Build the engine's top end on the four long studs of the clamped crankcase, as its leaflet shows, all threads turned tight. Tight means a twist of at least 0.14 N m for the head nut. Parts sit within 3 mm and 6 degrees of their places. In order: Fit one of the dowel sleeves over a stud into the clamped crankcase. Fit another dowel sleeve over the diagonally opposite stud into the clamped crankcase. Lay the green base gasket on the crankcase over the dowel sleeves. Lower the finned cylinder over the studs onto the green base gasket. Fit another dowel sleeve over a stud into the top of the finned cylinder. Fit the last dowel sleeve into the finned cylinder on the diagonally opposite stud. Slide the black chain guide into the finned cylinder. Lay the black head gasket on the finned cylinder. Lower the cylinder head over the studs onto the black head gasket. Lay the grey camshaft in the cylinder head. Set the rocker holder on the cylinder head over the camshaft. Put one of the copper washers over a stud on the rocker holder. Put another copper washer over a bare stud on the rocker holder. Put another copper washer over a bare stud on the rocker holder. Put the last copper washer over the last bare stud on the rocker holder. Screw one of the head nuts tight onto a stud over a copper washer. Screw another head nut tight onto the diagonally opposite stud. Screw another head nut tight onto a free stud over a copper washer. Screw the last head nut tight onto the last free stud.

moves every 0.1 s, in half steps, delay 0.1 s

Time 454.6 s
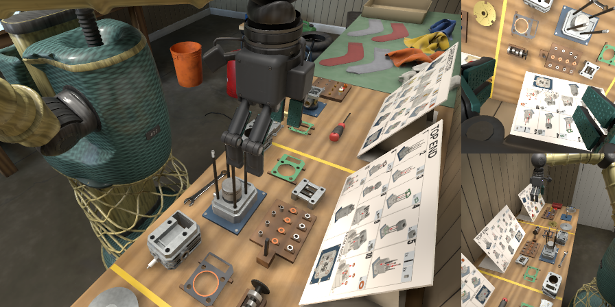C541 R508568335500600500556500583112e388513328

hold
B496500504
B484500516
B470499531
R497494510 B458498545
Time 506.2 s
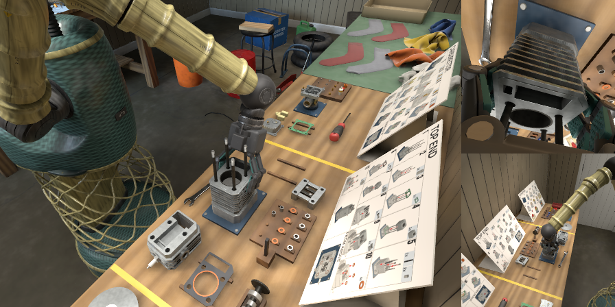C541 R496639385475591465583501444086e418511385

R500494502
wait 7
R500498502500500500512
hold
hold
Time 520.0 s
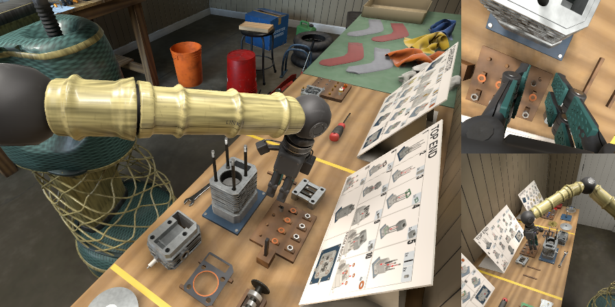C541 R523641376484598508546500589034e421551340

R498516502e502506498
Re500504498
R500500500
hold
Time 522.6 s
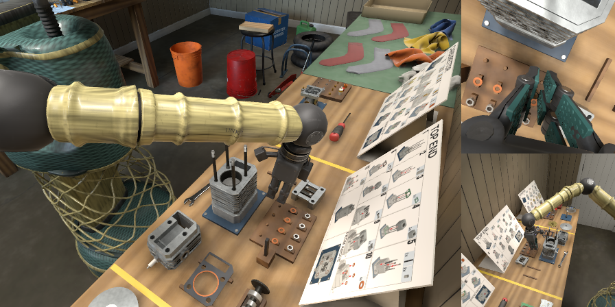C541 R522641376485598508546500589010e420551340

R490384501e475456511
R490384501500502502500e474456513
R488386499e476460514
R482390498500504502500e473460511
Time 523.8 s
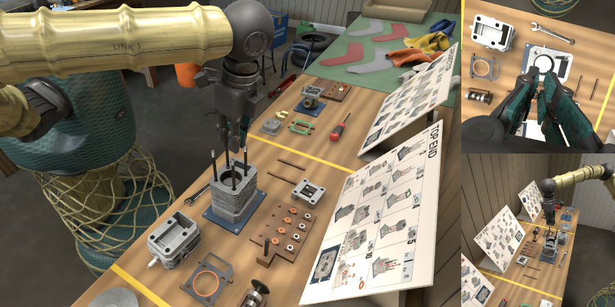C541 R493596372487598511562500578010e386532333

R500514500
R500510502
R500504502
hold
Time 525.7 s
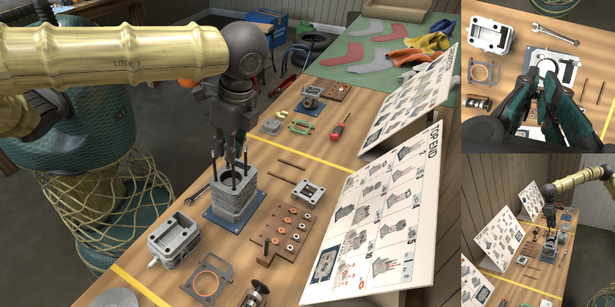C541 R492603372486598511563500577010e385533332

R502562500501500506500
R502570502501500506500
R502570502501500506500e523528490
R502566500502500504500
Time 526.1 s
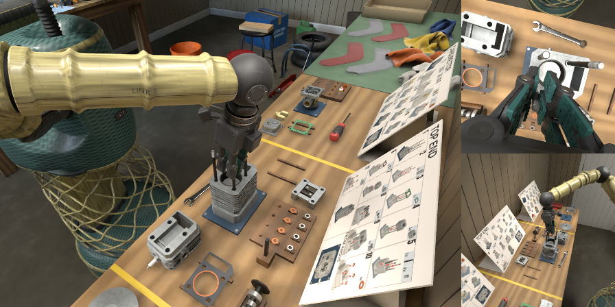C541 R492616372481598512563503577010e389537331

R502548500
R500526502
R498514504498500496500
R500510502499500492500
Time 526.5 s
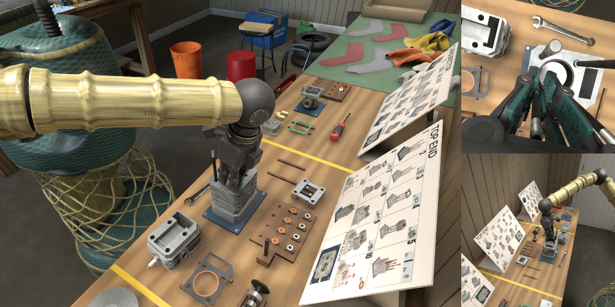C541 R493625372480597512563503577010e392541329

hold
hold
R500498502
hold
R500498502500500498507
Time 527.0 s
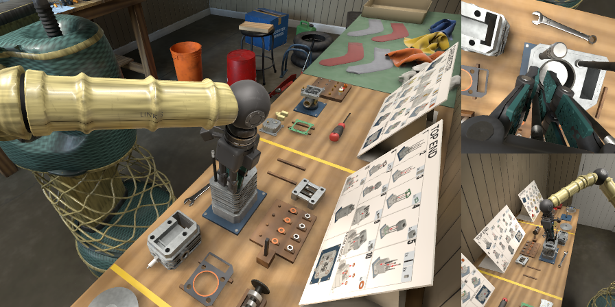C541 R492626372483598512564502577010e391541328

hold
hold
hold
hold
hold
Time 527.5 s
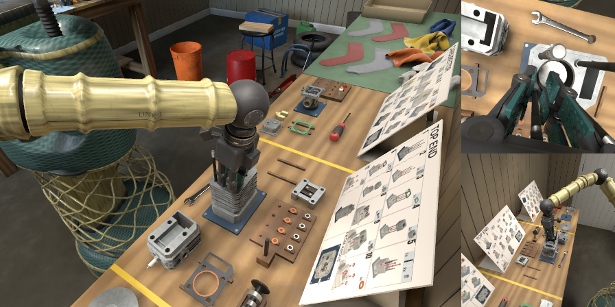C541 R492626372484598512564501577017e390541328

R500482502
R500460502e494490503
R500430502e489482509
R500408500e486472515
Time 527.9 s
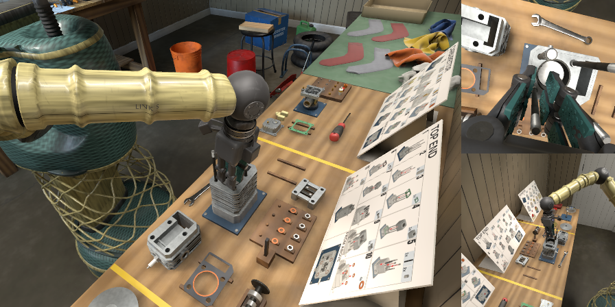C541 R492620372484598512564501577017e389540328

R502392498498502500500e486466519
R505392494498510500515e486466521
R516424480496534498500e490472519
R530460463494556495517e492476515
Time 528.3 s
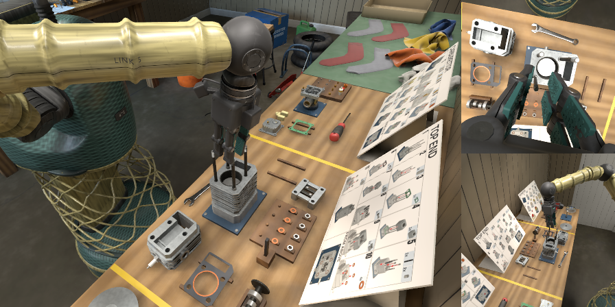C541 R493598371486598512569501573031e386533332

R537496454494566495500e499482514
R535524455492568495500e503490510
R535552455490568497500e509496509
R535572455490568497500e517498510
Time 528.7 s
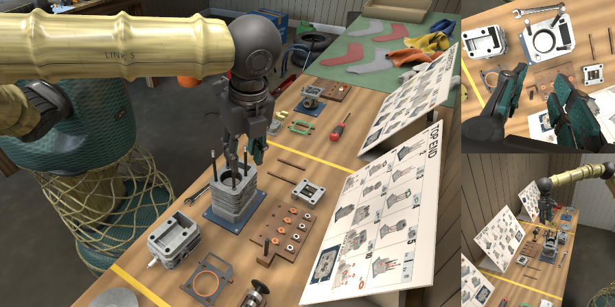C541 R501599361495599511595501531040e385529335

R535584453490568497500e525498513
R533584453490568499500e533498515
R533580455490566501500e540500518
R530576459490562501500e544502521
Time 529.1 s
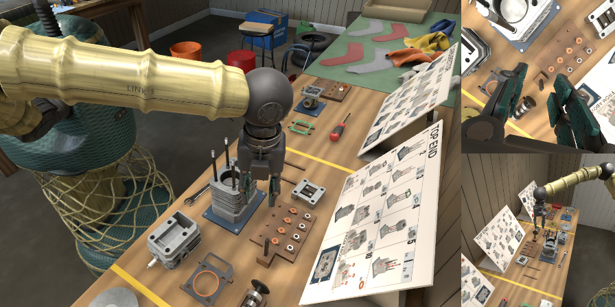C541 R508616351500600506598502480040e391529338

R523562468492548501500e538504518
R516544478494534499500e529504513
R509524487496520500500e517502510
R505512494496510500500e510500505
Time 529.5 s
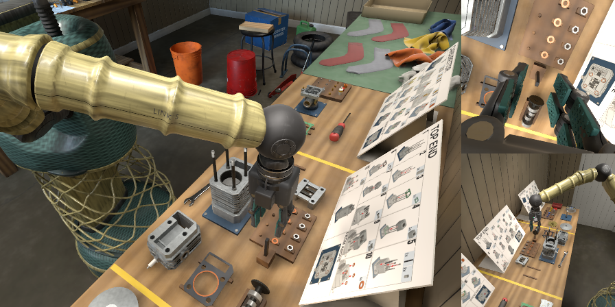C541 R513628344500600501586501449040e399530342

R502506498498504500500e504500502
hold
hold
hold
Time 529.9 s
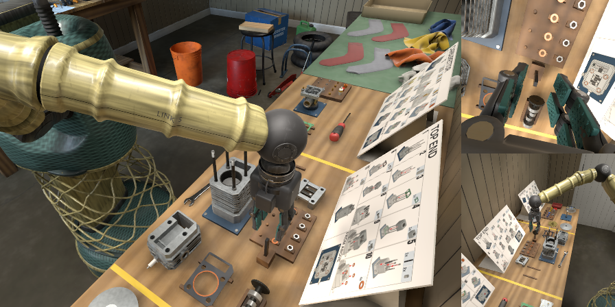C541 R514629344499600500585501447040e401530342

R500510502500502500490
R500524502500502500482
R500534502
R500538502500502500500
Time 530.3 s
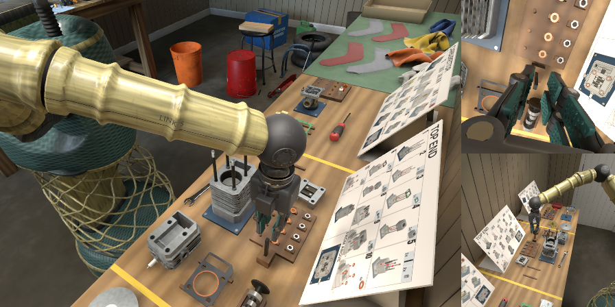C541 R514633344499600500584501446022e401531342

R500534502e509514493
R500526502e507514493
R500514500
hold
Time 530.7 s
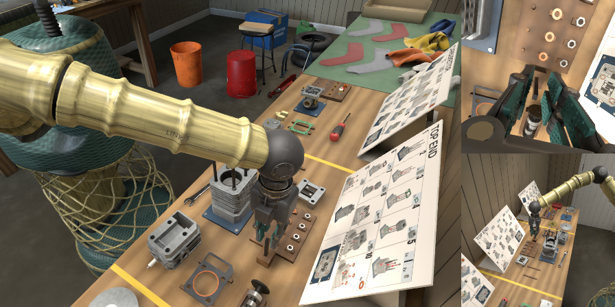C541 R514640344499600500584501445022e403533341

R500498502
R500498502500500500478
hold
hold
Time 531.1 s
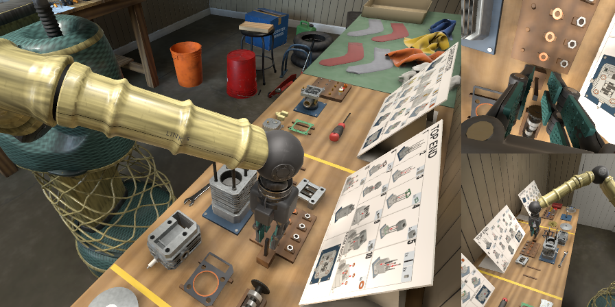C541 R514640344499600500584501445019e404534341

hold
hold
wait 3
R500480500
R500456502
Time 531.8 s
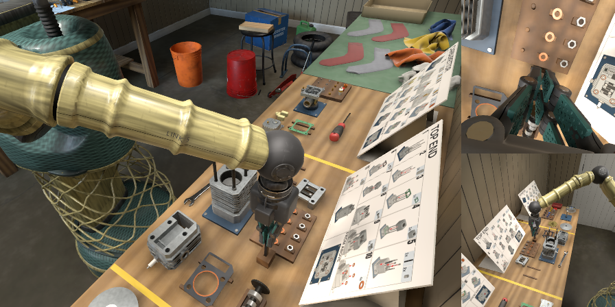C541 R514640344499600500584501445005e404534341

R497424508e479474510
R494402519e472466513
R486394541e467454523
R480398562e466448533
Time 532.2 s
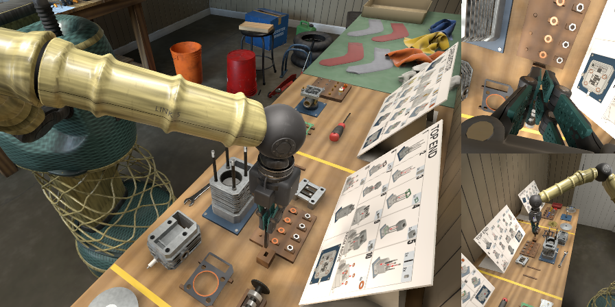C541 R513625346500600500584500445005e399528343

R476400574e466450537
R476400574e466452535
R476400574e468454537
R476400574e470456539
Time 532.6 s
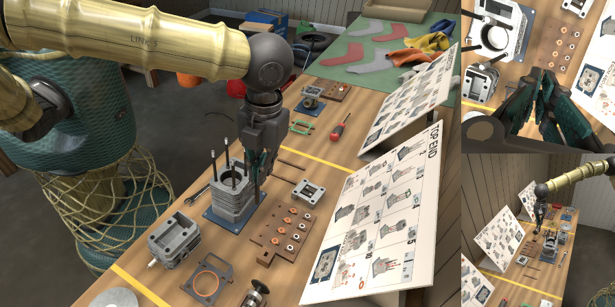C541 R508603360500600500584500445005e391517351

R476400576e472458539
R476404578e474460540
R471422587e476462542
R468450599e478466542
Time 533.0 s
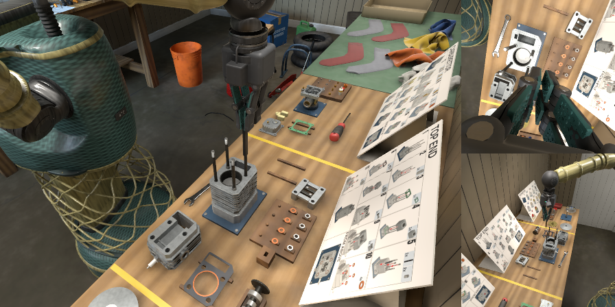C541 R503581376500600500584500445005e384507359

R470502595500502500500e487476533
R476554578e498490518
R488598543e514506499
R497616512e528516487
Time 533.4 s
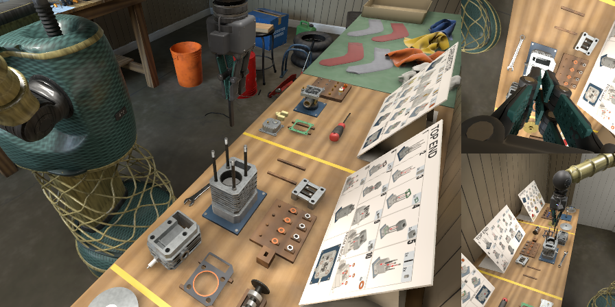C541 R496580396500600499583499444005e381501367

R500606500e530520485
R500584500e523516488
R500558502e519512492
R500534502
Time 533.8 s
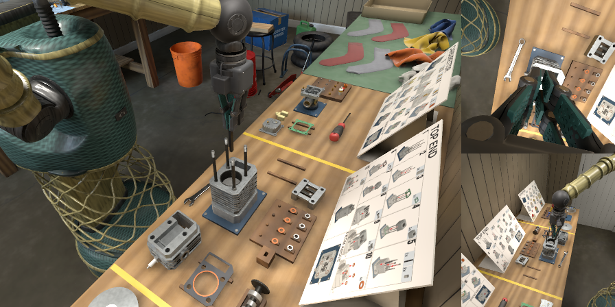C541 R496602398499600500583500444005e387505365

R500520500
R500510500
R500504500
hold
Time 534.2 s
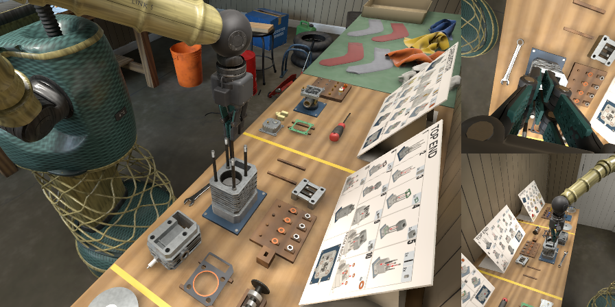C541 R496608398500600500583500444005e388506364

hold
hold
R500504500
R498508500
R498510500
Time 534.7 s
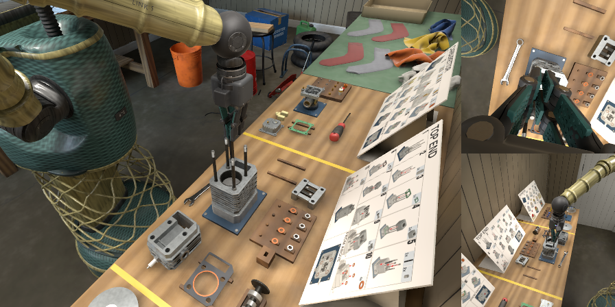C541 R496608398500600500583500444005e389506364

R500508502
R500510502
R500510500
hold
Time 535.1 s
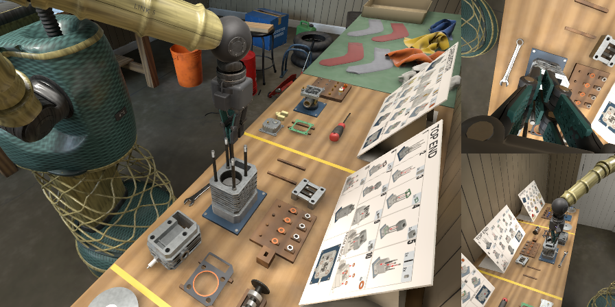C541 R495611398500600500583500444005e389506364

hold
hold
R500514502
R500530500e513510493
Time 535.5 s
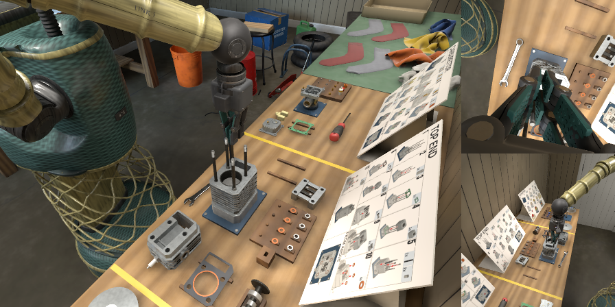C541 R495611398500600500583500444005e390506364

R502540500
R500542500
R500542502
R500538502e517512496
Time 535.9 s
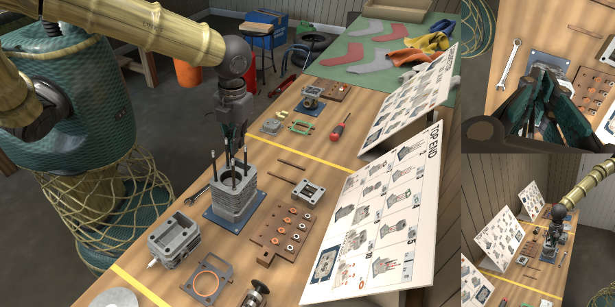C541 R495620398500600500583500444005e393508364

R500530500
R500522500
R500510502
hold
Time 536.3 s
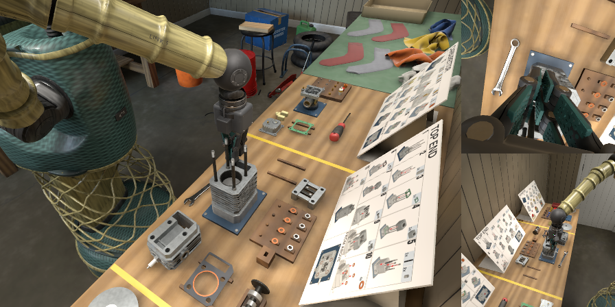C541 R495626398500600500583500444005e396510363

R500500500
hold
R500500500500500500516
hold
hold
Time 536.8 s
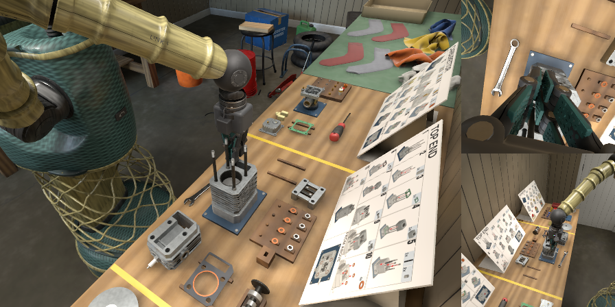C541 R496627398500600500583500444005e396510363

hold
hold
hold
R500480502
R500454502e482490500
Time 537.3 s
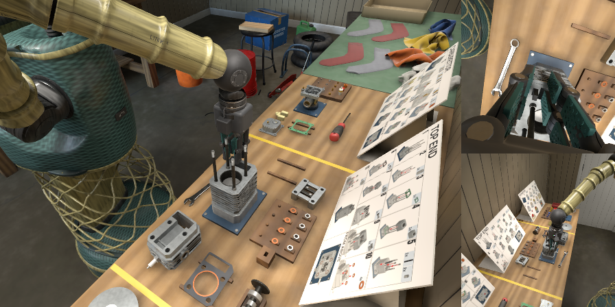C541 R495627398500600500583500444022e396510363

R498424502e470486499
R498402498500500500507e461482504
R499390490e457480504
R496394479500500502535e460484498
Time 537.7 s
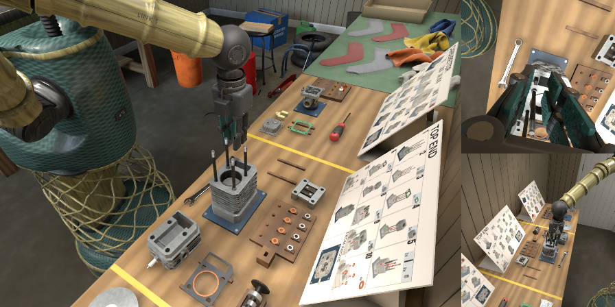C541 R495611397500600500583500444022e389507364

R491432451e464498482
R488472424500500500540e465512466
R485492410500500500527e468518459
R483494408500500502535e468518459
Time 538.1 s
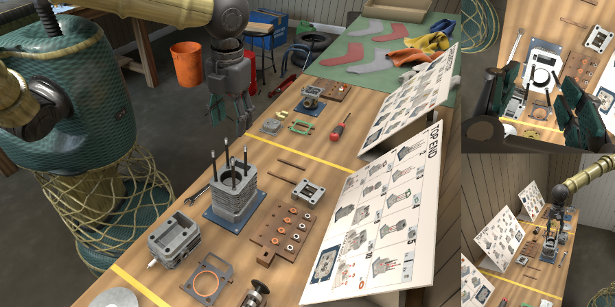C541 R494596387500600500583500444069e381506360

R482494404e468520459
R481502395e468524457
R482532400e476530455
R485566414e488534457
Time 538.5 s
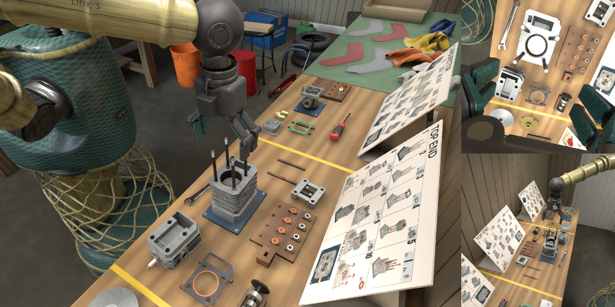C541 R490595366499600501583501445104e373511350

R490596439e502534462
R492612457e514534465
R494620463e519538468
R494618463e521538470
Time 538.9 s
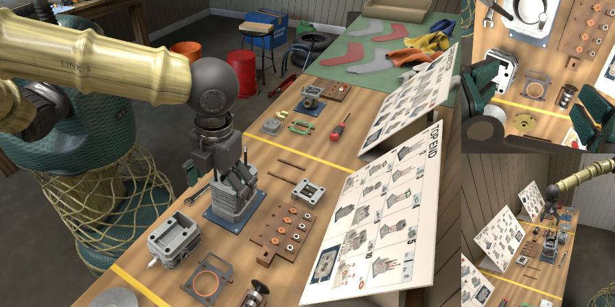C541 R487614350499600501583501444104e374519340

R492614465e521538470
R493604467e521538472
R494582475e518530480
R496556483e511520487
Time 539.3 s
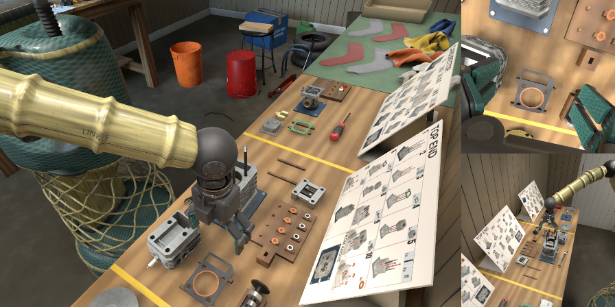C541 R486639342499600500583501444104e379528334

R497532492e507512493
R498516496
hold
R500500502
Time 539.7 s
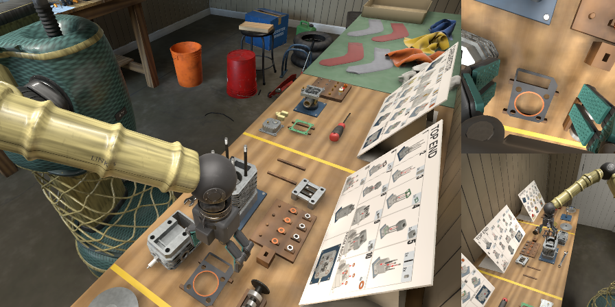C541 R485648339499600500583501444104e381531332

hold
hold
R502514502500500500491
R504530504500500500482
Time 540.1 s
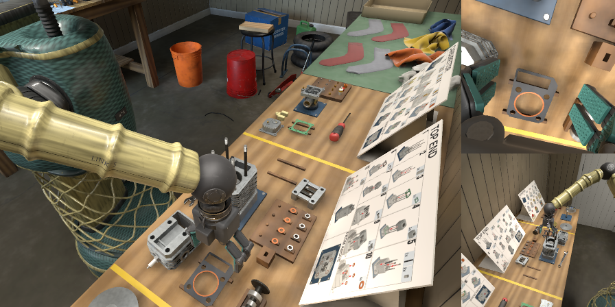C541 R485648340499600500583501444104e381531332

R503540506
R501542506e517516494
R500534504
R500524500
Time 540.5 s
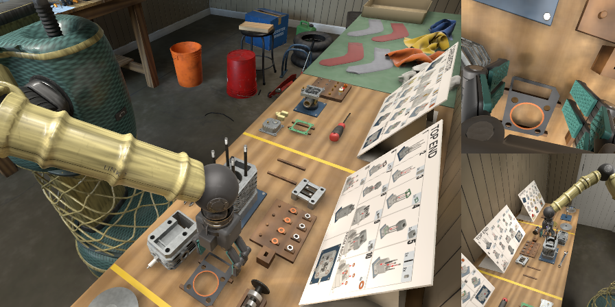C541 R486656341499600500583501444086e385533332

R500512500
hold
hold
R500498500500500500478
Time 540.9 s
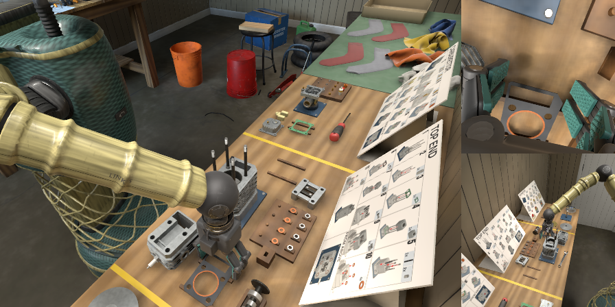C541 R486660341499600500583501444086e387535331

hold
hold
hold
hold
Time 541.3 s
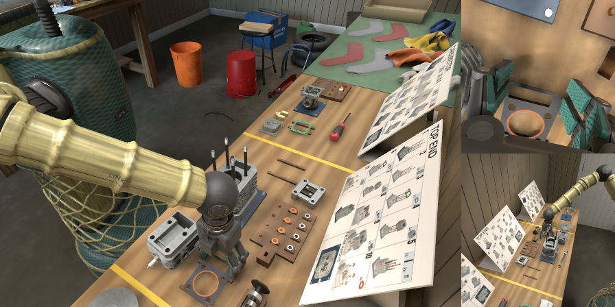C541 R486660340499600500583501444076e386535331

hold
R502480502
R502454502e479484504
R500422502e467476507
R498400502e459468510
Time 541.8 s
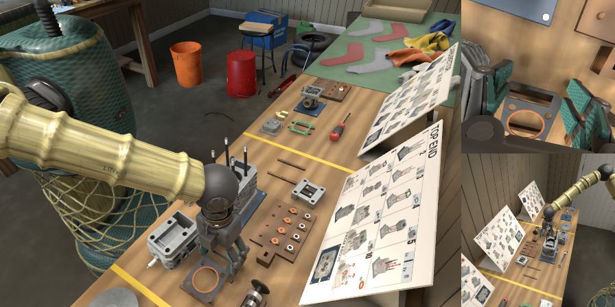C541 R486653341499600500583501444076e384533332

R500384502e458464516
R500376502e460464518
R500374502e464466520
R502374504e469466523
